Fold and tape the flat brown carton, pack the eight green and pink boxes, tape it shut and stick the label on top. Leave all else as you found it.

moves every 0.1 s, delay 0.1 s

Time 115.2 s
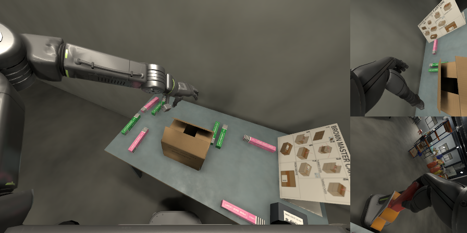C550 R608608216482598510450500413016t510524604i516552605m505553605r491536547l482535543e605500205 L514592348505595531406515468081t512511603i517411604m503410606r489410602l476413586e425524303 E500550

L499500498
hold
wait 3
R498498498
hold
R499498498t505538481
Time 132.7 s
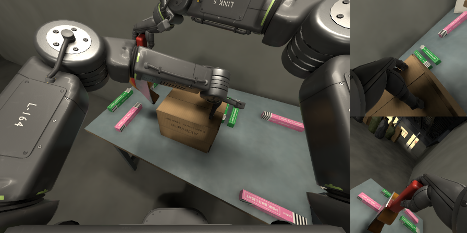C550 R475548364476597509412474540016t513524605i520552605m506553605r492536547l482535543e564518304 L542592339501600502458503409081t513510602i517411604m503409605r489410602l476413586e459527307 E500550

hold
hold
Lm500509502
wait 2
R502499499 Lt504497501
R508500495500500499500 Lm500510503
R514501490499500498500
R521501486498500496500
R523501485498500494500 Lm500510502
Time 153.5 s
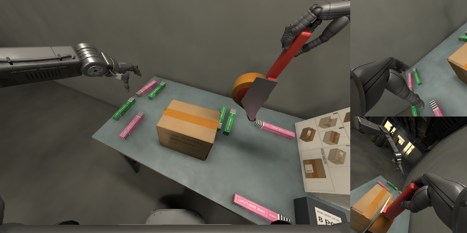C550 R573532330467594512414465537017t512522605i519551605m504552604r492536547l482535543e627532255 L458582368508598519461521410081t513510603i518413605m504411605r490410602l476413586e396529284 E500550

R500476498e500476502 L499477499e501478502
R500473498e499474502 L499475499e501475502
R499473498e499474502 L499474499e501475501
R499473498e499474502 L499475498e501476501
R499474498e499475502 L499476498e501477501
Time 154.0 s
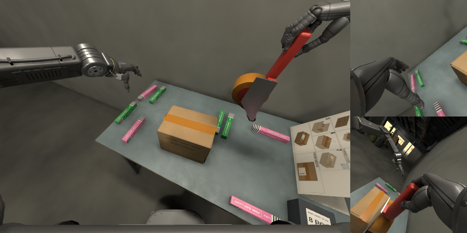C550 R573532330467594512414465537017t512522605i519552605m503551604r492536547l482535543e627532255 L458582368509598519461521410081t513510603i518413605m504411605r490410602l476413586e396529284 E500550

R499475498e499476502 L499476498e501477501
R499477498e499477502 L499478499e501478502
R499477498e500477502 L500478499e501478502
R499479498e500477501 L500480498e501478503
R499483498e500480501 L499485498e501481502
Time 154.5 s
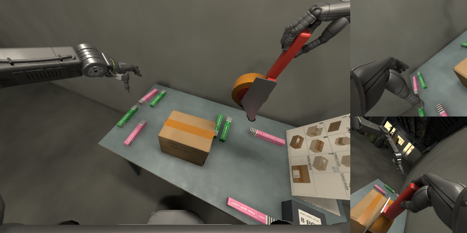C550 R573532330467594512414465537017t512522605i519552605m503551604r492536547l482535543e627532255 L458582368509598519461521410081t513510603i518413605m504411605r490410602l476413586e396530284 E500550

L499492498
hold
hold
L499498499
hold
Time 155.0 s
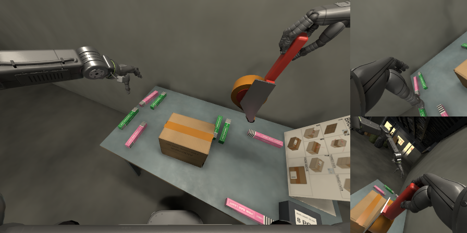C550 R573534330467594512414465537017t512522605i519552605m503551604r492536547l482535543e628532254 L458584368508598519461521410081t513510603i518413605m504411605r490410602l476413586e396529284 E500550

hold
hold
B502505499
B507516496
B513528492
R492497502500500499500 B518538490
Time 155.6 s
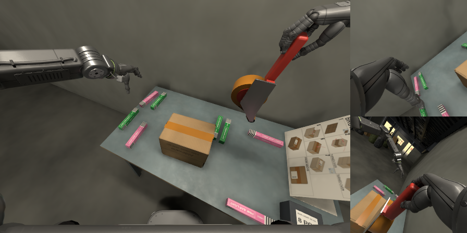C550 R572534331467593512414464537017t512522605i519552605m503551604r492536547l482535543e625532255 L458583368508598519461521410081t513510603i518413605m504411605r490410602l476413586e394529285 E500550

R491497502 B522546488
R495497500 B525552486
B527556485
B527556485
B525553486
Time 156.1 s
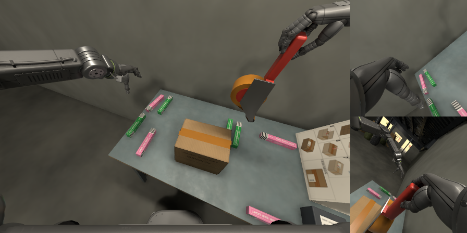C550 R573533331468594512414466537017t512522605i519551605m503551604r492536547l482535543e628531255 L458584368509598519461521410081t513510603i518413605m504411605r490410602l476413586e396529284 E500550

B522548487
B519541489
B515531492
B510520495
B504509497
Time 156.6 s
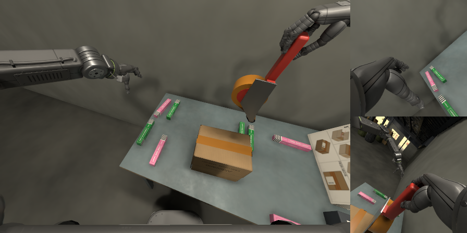C550 R573533330468594512414466537017t512522605i519551605m503551604r492536547l482535543e629531254 L459584368509598519461521410081t513510603i518413605m504411605r490410602l476413586e398529283 E500550

hold
hold
hold
hold
hold
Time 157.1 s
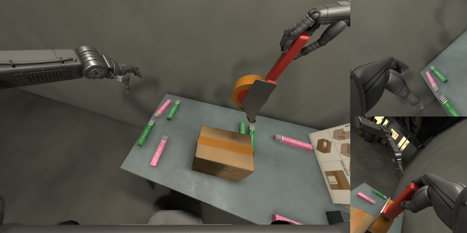C550 R573533330467594512414465537017t512522605i519551605m503551604r492536547l482535543e626532255 L458583368508598519461521410081t513510603i518413605m504411605r490410602l476413586e395529284 E500550

hold
hold
hold
hold
hold
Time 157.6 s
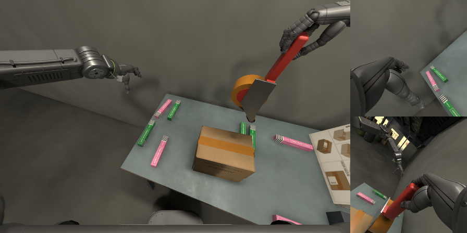C550 R573533330468594512414465537017t512522605i519552605m503551604r492536547l482535543e628531254 L458584368509598519461521410081t513510603i518413605m504411605r490410602l476413586e396529284 E500550

hold
hold
R505504499501501502500
R513511499503502504500
R523520500504503506500
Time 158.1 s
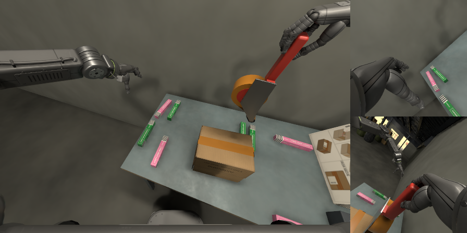C550 R573534330467594512414465537017t512522605i519551605m503551604r492536547l482535543e628532254 L458584368509598519461521410081t513510603i518413605m504411605r490410602l476413586e396529284 E500550

R531527501505504507500
R538535502506506508500
R542540501507507509500
R544544499508509509500
R544546497508511509500
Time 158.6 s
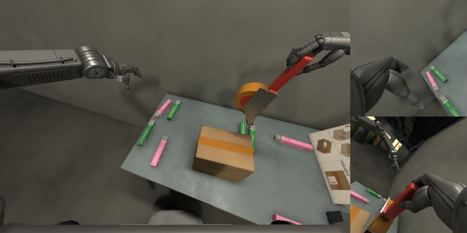C550 R587547332458588521421453540017t512522605i519552605m503551604r492536547l482535543e631543246 L458583368509598519461521410081t513510603i518413605m504411605r490410602l476413586e396529284 E500550

R543547495508513508500
R541547493507514506500
R540548490507516504500e498528468
R538548487506519503500e496529466
R536548484506522501500e493530462
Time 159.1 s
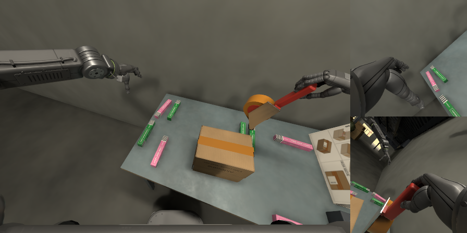C550 R606568331455580539436440548017t512521605i519551605m503551604r492536547l482535543e632556232 L458583368509598519461521410081t513510603i518413605m504411605r490410602l476413586e396529284 E500550

R533548480505525500500e489529457
R530547476503528498500e485528453
R527545473501530497500
R523541471498531495500
R520536470497532495500
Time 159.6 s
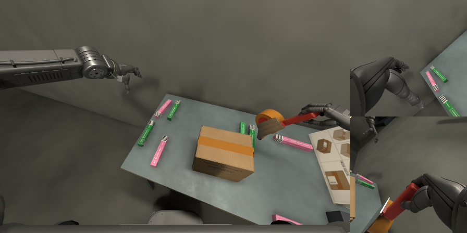C550 R622591324474578557457438566017t512521605i519551605m503551604r492536547l482535543e627568213 L458584368508598519461521410081t513510603i518413605m504411605r490410602l476413586e396529284 E500550

R516531469495532495500
R514526469494532495500
R512522470493531496500
R510520471493531497500
R509518471492531498500
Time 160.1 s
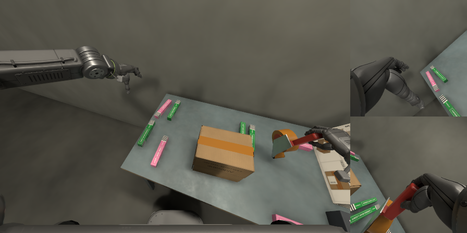C550 R631606311508584554490447584017t512522605i519551605m503551604r492536547l482535543e623555199 L458584368508598519461521410081t513510603i518413605m504411605r490410602l476413586e396529285 E500550

R509517471491531499500
R510516470489531500500
R511514470489531500500
R511513469489531501500
R511511470489531503500
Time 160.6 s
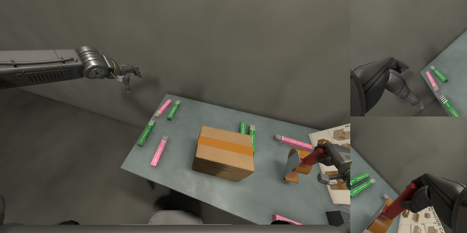C550 R637614298529590533531459586017t512522605i519551605m503551604r492536547l482535543e626536206 L458584368508598519461521410081t513510603i518413605m504411605r490410602l476413586e396529284 E500550

R512509470489531504500
R512508471490531505500
R512506474491528505500
R511505477493525505500
R509502482494520504500
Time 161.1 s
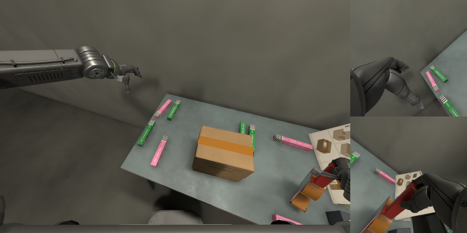C550 R642619285531595504569475568017t512522605i519551605m503551604r492536547l482535543e627534210 L458584368508598519461521410081t513510603i518413605m504411605r490410602l476413586e396529284 E500550

R506501486496515503500
R503499491497509501500
hold
hold
Rt504543476m501483491
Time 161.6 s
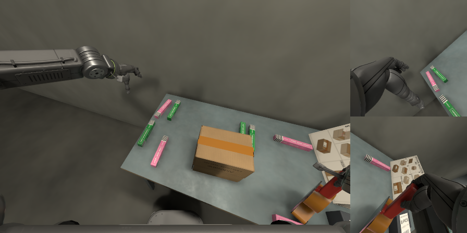C550 R645620279526596492583482553017t512522605i519551605m503551604r492536547l482535543e627535212 L458584368508598519461521410081t513510603i518413605m504411605r490410602l476413586e396529284 E500550

hold
hold
Rm499484492
R499499499
R499502499
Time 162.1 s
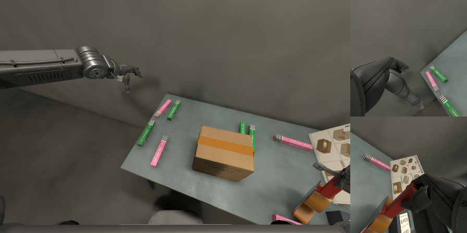C550 R645620279527596492583482553017t510522605i519551604m506552605r492536547l482535543e627535212 L458584368508598519461521410081t513510603i518413605m504411605r490410602l476413586e396529284 E500550

R499504499
R499504499t507542477
R499504499
R498504499
R498504499t508542477
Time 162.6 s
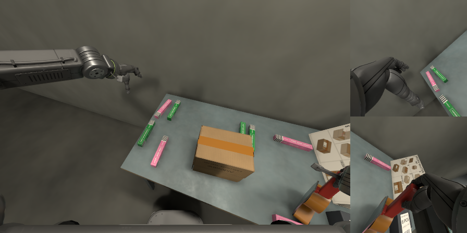C550 R646623279527596492583482553017t510523605i519551604m507553605r492536547l482535543e628536213 L458584368508598519461521410081t513510603i518413605m504411605r490410602l476413586e396529284 E500550

R498504499
R499504499
R499505499t508542476
R499505499
R498505499
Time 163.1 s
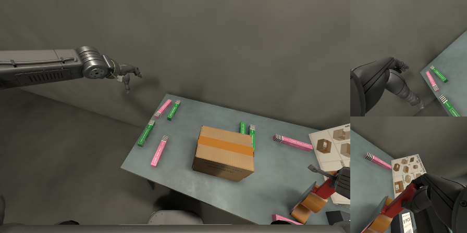C550 R646625279527596492583482553017t510523605i520551604m507553605r492536547l482535543e629537215 L458584368508598519461521410081t513510603i518413605m504411605r490410602l476413586e396529284 E500550

hold
R499496498t510542477m497482491
hold
R500495499
Rt511541476m499480489
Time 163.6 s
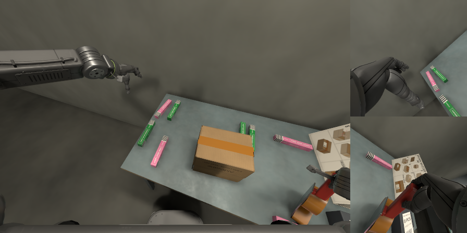C550 R645626279526596491583482553017t510523604i520552605m505554605r492536547l482535543e629537215 L458584368508598519461521410081t513510603i518413605m504411605r490410602l476413586e396529284 E500550

hold
hold
R497498503501501500500
R496499509502502500500t507542477m499482491
R493501518503504501500
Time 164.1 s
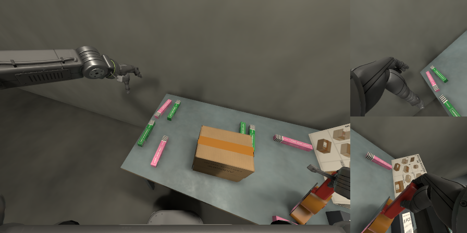C550 R645626279526596491583482553017t514523605i519552605m505552605r492536547l482535543e629537215 L458584368508598519461521410081t513510603i518413605m504411605r490410602l476413586e396529285 E500550

R492505525504506502500m498483492
R492509532505507503500m495484493
R493513536505508504500
R496515537506508504500t509541477m495483491
R499517536506509503500t512541477m497481490
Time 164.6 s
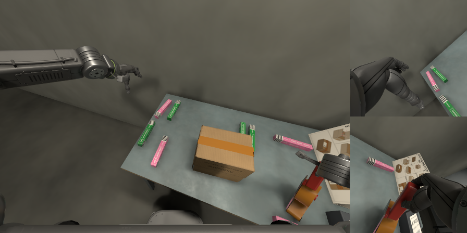C550 R643629291522597494588483544017t510523604i520552605m507553605r492536547l482535543e632544225 L458584368508598519461521410081t513510603i518413605m504411605r490410602l476413586e396529285 E500550

R503519535507509504500
R506522534507509504500
R509523533507509503500t513542476m503481489
R511524531507508503500
R513524528507509503500t506541476i498479491m502485492
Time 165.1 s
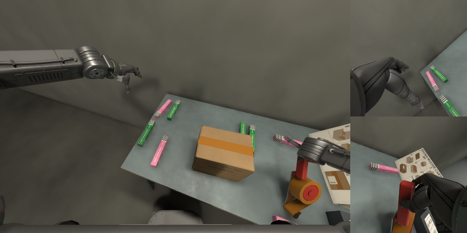C550 R644638307514599498594487531016t516523605i519553605m502550603r492536547l482535543e632554240 L458584368508598519461521410081t513510603i518413605m504411605r490410602l476413586e396529284 E500550

R515526525507509503500t503541477m499486494
R517527522507509503500t501541477i495477489m497488495
R519528520507509502500i490475487
R520530518507509502500
R519531516507508502500t503539478i497477490m499483492
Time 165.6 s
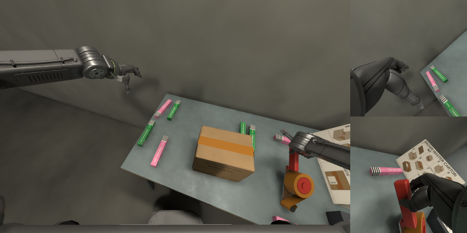C550 R651651318508600505598491517016t517525604i519555606m506552604r492536547l482535543e630563252 L458584368508598519461521410081t513510603i518413605m504411605r490410602l476413586e396529284 E500550

R514533515507505503500
R508534515507501503500i495475488m498484492e486523523
R503536513507499502500i490473486m495487494e484524522
R502535511507498502500i492474487
R501532508506499502500t502539478i498477489m498484492
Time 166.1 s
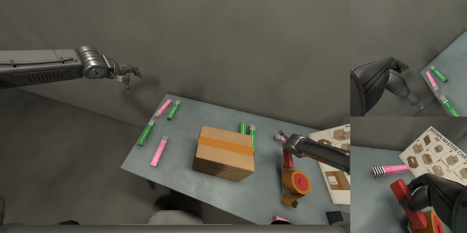C550 R656666326503599514599496509016t517525604i519554606m507552604r492536547l482535543e624573262 L458584368508598519461521410081t513510603i518413605m504411605r490410602l476413586e396529284 E500550

R500529505505499502500
R500524503505500501500
R500520502504500501500m496487495
R500515500503500501500
R500511500t499531486i497483493m497490496
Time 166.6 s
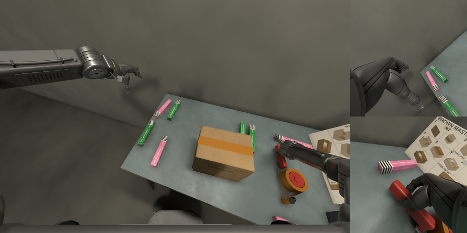C550 R657679330499598521600499510016t518524604i520554605m508551604r492536547l482535543e617583267 L458584368509598519461521410081t513510603i518413605m504411605r490410602l476413586e396529284 E500550

R500506499t500511497i499493498m501497499
Rt501499500i501500500m502500500
Rt501499500i501501500m502502500
Rt501499499i501502500m501503500
Rt500499499i500503500m502503500
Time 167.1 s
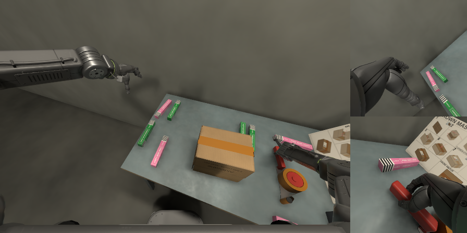C550 R657682330499598522600499510019t518521605i519554605m508551604r492536547l482535543e615586268 L458584368509598519461521410081t513510603i518413605m504411605r490410602l476413586e396529284 E500550

Rt499496499i500506500m501506500r500499501l500500501
R499499499t497491500i500512500m500511501r500499504l501498502
Rt496488501i500515500m500514501r500499503l500498504
Ri500509500m498511501r500499506l500499503
Rt497495500r500499504
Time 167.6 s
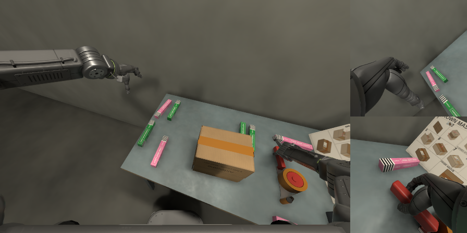C550 R657682330498598522600499510041t516512604i520567606m509564605r492535550l482533545e614586268 L458584368509598519461521410081t513510603i518413605m504411605r490410602l476413586e396529284 E500550

Rt498499500r500499504l500500501
Rm498501500r500500502l500500501
Rl500500501
Rl501500501
Rl501500501
Rl500500501
Rl500500502
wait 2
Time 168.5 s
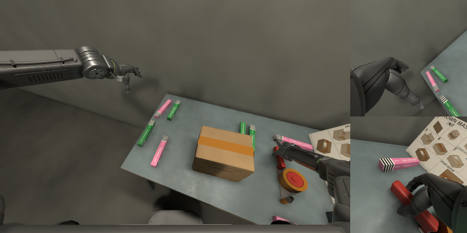C550 R657682330498598522600499510050t513508605i520571605m505570605r492534555l482533549e614586268 L458584368509598519461521410081t513510603i518413605m504411605r490410602l476413586e396529284 E500550

R499497498
R499490498
R499482498
R499474497
R500470497
R500468496
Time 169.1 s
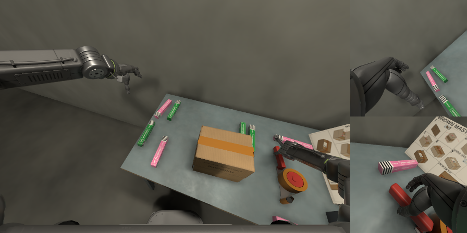C550 R657677330499598522600499510050t513508605i520571605m505570605r492534555l482533550e618582266 L458584368509598519461521410081t513510603i518413605m504411605r490410602l476413586e396529284 E500550

R499466497
R499460497
R499452498
R500446497
R499445497
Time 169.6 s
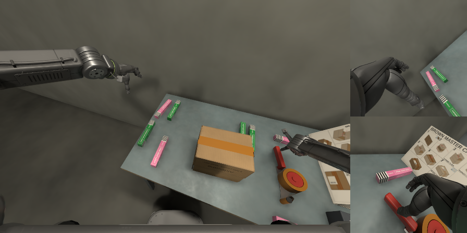C550 R657661329499598522600499510050t513508605i520571605m505570605r492534555l482533550e626571258 L458584368509598519461521410081t513510603i518413605m504411605r490410602l476413586e396529284 E500550

R499453498
R499465498
R500480499
R500491499
hold
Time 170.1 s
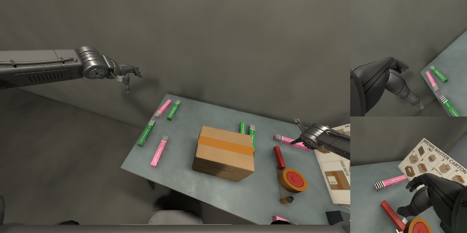C550 R657643328499598522600499510050t513508605i520571605m505570605r492534555l482533550e630561251 L458584368509598519461521410081t513510603i518413605m504411605r490410602l476413586e396529284 E500550

hold
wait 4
R499498500
hold
hold
hold
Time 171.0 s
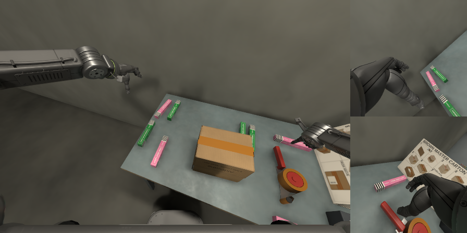C550 R657642329498598522600499510050t513508605i520571605m505570605r492534555l482533550e630561251 L458584368508598519461521410081t513510603i518413605m504411605r490410602l476413586e396529284 E500550

R499491499
R500482499
R501468499
R503458498
R507450499
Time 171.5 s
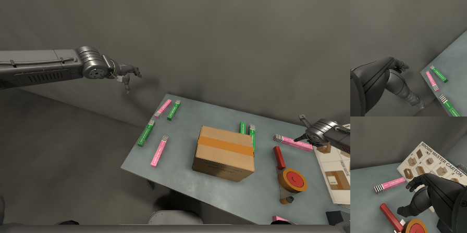C550 R657635329498598522600499510050t513508605i520571605m505570605r492534555l482533550e631559249 L458584368508598519461521410081t513510603i518413605m504411605r490410602l476413586e396529284 E500550

R512447499
R520448499
R527452499
R534459499
R536466499
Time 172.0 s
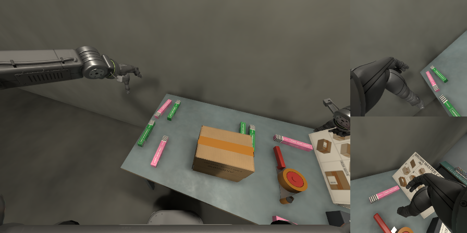C550 R666613329498598522600500510050t513508605i520571605m505570605r492534555l482533550e632553243 L458584368509598519461521410081t513510603i518413605m504411605r490410602l476413586e396529284 E500550

R531475498
R523483498501500500500
R513490499
R505495499
hold
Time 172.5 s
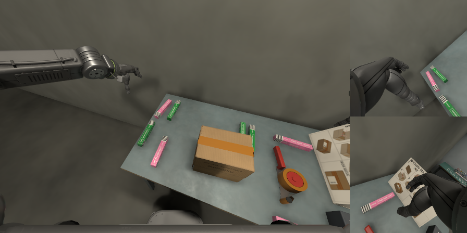C550 R677605329498597523599500510050t513508605i520571605m505570605r492534555l482533550e632552243 L458584368508598519461521410081t513510603i518413605m504411605r490410602l476413586e396529284 E500550

hold
hold
B501497496
B502489485
B504477470
B506465455
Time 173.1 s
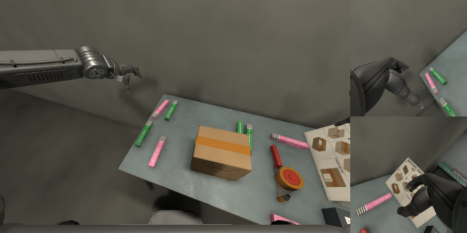C550 R678604329499597523600499510050t513508605i520571605m505570605r492534555l482533550e633552245 L459584368509598519461521410081t513510603i518413605m504411605r490410602l476413586e396529283 E500550

B507455444
B507449435
B507446431
B507447431
B507450436
